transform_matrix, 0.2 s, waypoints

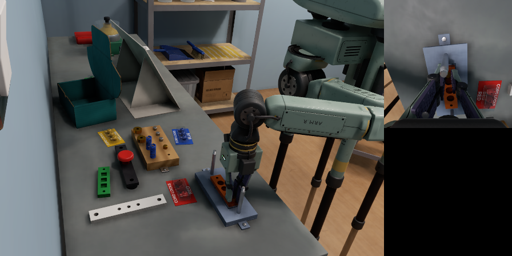R 562 232 49, 0 0 -100, 100 -8 0, 11. Base. Camera 920 764 611, -34 -79 -51, -93 35 7
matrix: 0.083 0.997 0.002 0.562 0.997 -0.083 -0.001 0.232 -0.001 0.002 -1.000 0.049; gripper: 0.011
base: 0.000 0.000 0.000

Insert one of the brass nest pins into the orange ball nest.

matrix: 0.092 0.996 0.002 0.562 0.996 -0.092 -0.001 0.232 -0.001 0.002 -1.000 0.049; gripper: 0.022
